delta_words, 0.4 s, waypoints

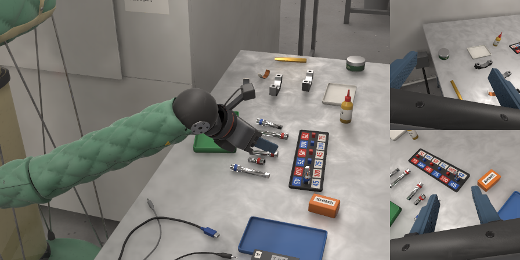R 117 641 999, 67 62 41, 52 1 -86, 50. L 248 495 1877, 67 41 -61, -70 10 -70, 110. Camera 816, -2 52 85, 100 5 0

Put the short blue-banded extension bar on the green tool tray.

R right 75 down 84 away 60 tipnear 4 cw 9 tipleft 7 close 4 L right 0 tipaway 0
